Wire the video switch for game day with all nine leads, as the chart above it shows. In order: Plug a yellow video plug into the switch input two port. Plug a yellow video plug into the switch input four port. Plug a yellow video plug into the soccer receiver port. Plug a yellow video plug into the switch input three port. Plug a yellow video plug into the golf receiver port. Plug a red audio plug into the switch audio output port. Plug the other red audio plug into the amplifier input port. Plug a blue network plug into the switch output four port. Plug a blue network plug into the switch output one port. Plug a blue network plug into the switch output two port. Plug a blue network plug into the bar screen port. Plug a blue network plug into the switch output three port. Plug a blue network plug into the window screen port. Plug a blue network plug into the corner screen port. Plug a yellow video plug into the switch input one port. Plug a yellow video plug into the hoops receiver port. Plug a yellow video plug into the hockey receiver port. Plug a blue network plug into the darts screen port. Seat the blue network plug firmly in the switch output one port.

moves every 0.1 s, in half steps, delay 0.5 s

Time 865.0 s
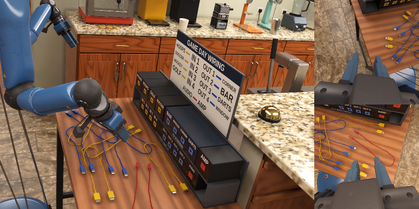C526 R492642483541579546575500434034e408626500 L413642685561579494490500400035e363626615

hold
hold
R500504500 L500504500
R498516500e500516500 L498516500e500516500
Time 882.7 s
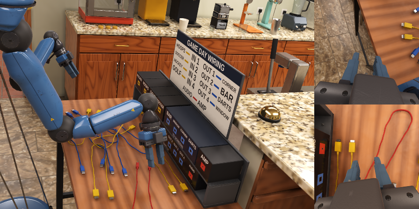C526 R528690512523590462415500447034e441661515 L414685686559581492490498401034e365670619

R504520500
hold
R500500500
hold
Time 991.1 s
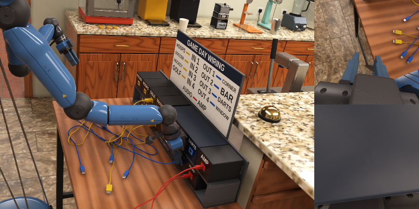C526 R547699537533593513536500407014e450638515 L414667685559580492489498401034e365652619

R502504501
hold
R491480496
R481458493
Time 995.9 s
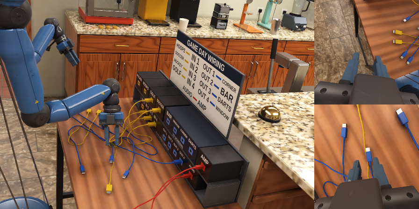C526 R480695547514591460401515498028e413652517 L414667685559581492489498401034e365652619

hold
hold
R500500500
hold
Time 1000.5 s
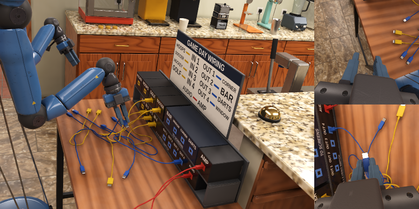C526 R492669552543589483417531454014e413652516 L414667685559581492489498401034e365652619

R528498522494464504500
R528498522492464503500
R528500522491464501500
R528500522493464502500
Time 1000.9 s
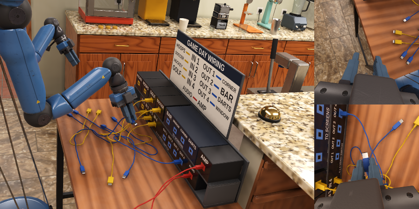C526 R498669557542590491432525431014e417651518 L414667685559581492489498401034e365652619

R526500521493464502500
R528498522493464502500
R528498522491464501500
R528498522492464499500
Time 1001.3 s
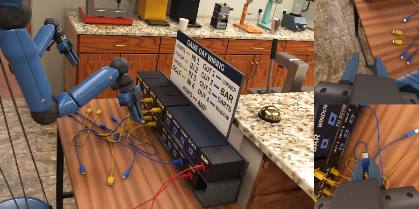C526 R505669561542591497454519413014e422649521 L414667685559581492489498401034e365652619

R526500521493464497500
R526500521493464497500
R528500522492464499500
R528504522493464497500
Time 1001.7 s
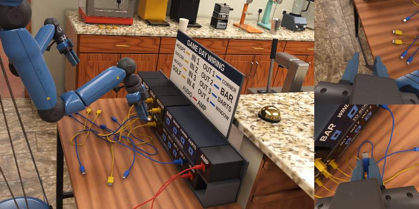C526 R512669567540591504483512402014e428647524 L414667685559581492489498401034e365652619

R529528520493466497500
R525552518494472498500
R518566513499482497500
R512572509501490498500
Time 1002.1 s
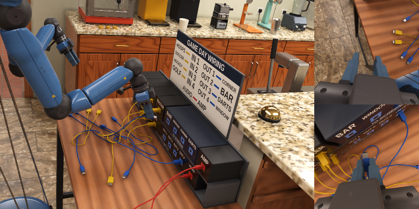C526 R518670572540591509511505401014e432645526 L414667685559581492489498401034e365652619

R509574505500494500500
R507572503500496500500
R507560503498496499500
R505544504
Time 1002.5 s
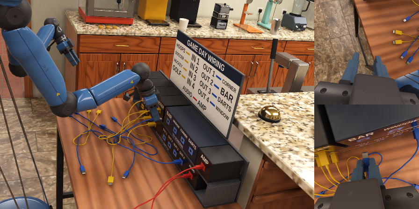C526 R523678576539591513531501405014e435644527 L414667685559581492489498401034e365652619

R501522503
R500506500
hold
hold
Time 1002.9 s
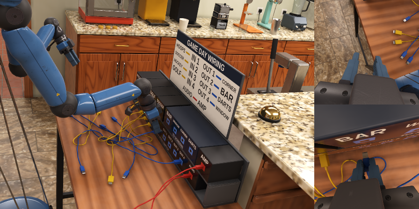C526 R526694577538591515535501406014e435644527 L414667685559581492489498401034e365652619

hold
R500504500501498496500
R500506500
R504504501501500496500
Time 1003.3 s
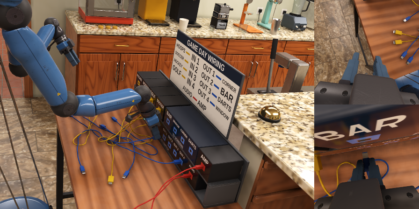C526 R526699577538591515536500407014e435644527 L414667685559581492489498401034e365652619

R507500503
R509500504
R511500504
R511498504
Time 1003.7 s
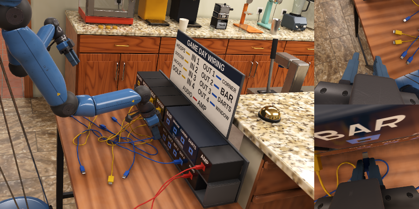C526 R526699577539591515536500407014e435644526 L414667685559581492489498401034e365652619

R510498502
R510500502
R512498502
R516500504
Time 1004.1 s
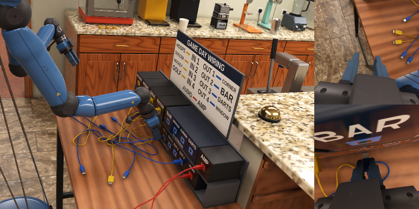C526 R528699578541590516536500407014e436643527 L414667685559581492489498401034e365652619

R518500505
R518500505
hold
R518500505
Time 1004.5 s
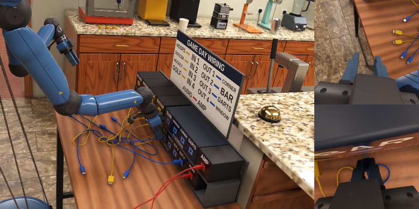C526 R529699578540590516536500407014e438642528 L414667685559581492489498401034e365652619

hold
hold
R512500502
R506500500501500496510
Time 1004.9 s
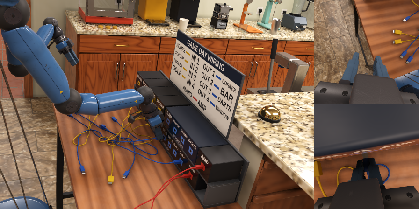C526 R529699578539591515536500407014e439642529 L414667685559580492489498401034e365652619

R506500500501500496508
hold
hold
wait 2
R498500499
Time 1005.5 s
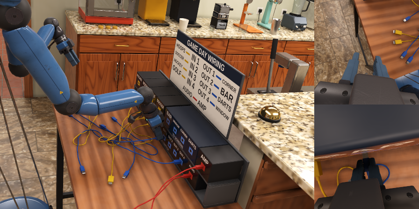C526 R529699578539591515536500407014e438642528 L414667685559581492489498401034e365652619

R494498498
R493498497
R494500498
hold
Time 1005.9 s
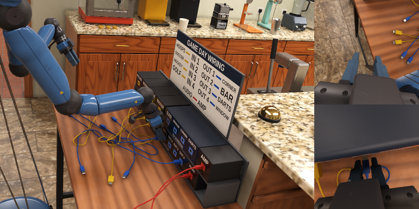C526 R530700579540590516536500407022e438642528 L415667685559581492489498401034e365652619

hold
R500498500500500500478
hold
hold
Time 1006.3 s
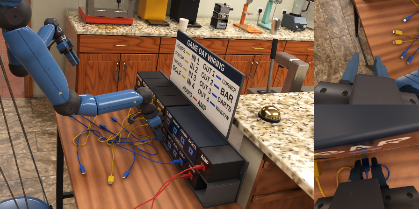C526 R529699578541590516536500407022e437643528 L414667685559581492489498401034e365652619

hold
R500500500
hold
hold
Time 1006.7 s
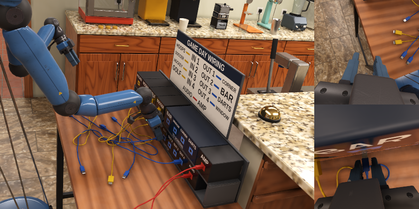C526 R529699578541590516536500407015e437643528 L414667685559581492489498401034e365652619

R502500501
R506500502
R511500504
R515500506
R519500507
R523500507
R527500508
R532502510
